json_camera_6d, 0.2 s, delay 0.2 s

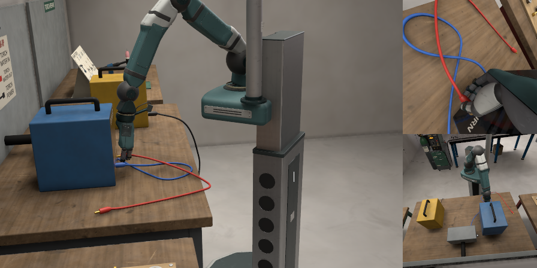R -274 72 1661, -23 61 76, 8 79 -61, 11, tips 15 35 124, 23 59 125, 5 62 125. Base. Camera 1507, -3 -95 -32
{"arm": {"position": [-0.274, 0.072, 1.661], "rotation": [0.969, 0.083, 0.231, 0.077, 0.792, -0.606], "gripper": 0.011, "thumb": [0.015, 0.035, 0.124], "index": [0.023, 0.059, 0.125], "middle": [0.005, 0.062, 0.125]}, "base": [0.000, 0.000, 0.000]}

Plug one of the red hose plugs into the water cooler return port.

{"arm": {"position": [-0.270, 0.071, 1.661], "rotation": [0.969, 0.088, 0.232, 0.074, 0.790, -0.608], "gripper": 0.000, "thumb": [0.017, 0.064, 0.111], "index": [0.020, 0.040, 0.116], "middle": [0.005, 0.051, 0.121]}, "base": [0.000, 0.000, 0.000]}
